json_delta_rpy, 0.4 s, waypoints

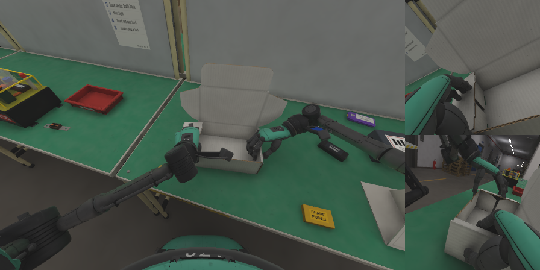R 406 -203 43, -39 32 -86, 9 95 31, 6, tips 15 37 122, 21 59 125, 4 58 123, -12 70 121, -28 62 109. L 432 23 78, 28 -8 -96, -96 -6 -28, 94, tips 14 4 124, 20 -104 124, 3 -106 124, -13 -95 121, -28 -95 106. Base. Head 0 46. Camera 113 1 529, 63 0 -77, 0 -100 0

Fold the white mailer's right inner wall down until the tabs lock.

{"right": {"position": {"x": -3.4, "y": 1.2, "z": -10.4}, "rotation": {"roll": -11.9, "pitch": -1.4, "yaw": -2.8}, "grip": 0.08, "thumb": {"thumb_x": 0.4, "thumb_y": -0.6, "thumb_z": -0.2}, "index": {"index_x": 0.9, "index_y": 0.7, "index_z": -0.2}, "middle": {"middle_x": 0.0, "middle_y": 2.0, "middle_z": 0.9}, "ring": {"ring_x": 0.0, "ring_y": -2.7, "ring_z": 0.4}, "little": {"little_x": 0.1, "little_y": -0.3, "little_z": 0.0}}, "left": {"position": {"x": 0.3, "y": -1.0, "z": -16.9}, "rotation": {"roll": 0.7, "pitch": 6.1, "yaw": -0.4}, "grip": 0.82, "thumb": {"thumb_x": 0.5, "thumb_y": -1.8, "thumb_z": 0.4}, "index": {"index_x": 1.1, "index_y": 6.8, "index_z": 1.7}, "middle": {"middle_x": 1.2, "middle_y": 5.5, "middle_z": 1.7}, "ring": {"ring_x": 0.0, "ring_y": 1.0, "ring_z": 0.0}, "little": {"little_x": 0.1, "little_y": -0.7, "little_z": 0.2}}, "base": {"forward": -0.1, "left": 0.0, "turn_left": 0.0}, "head": {"pan": 0.1, "tilt": 0.0}}
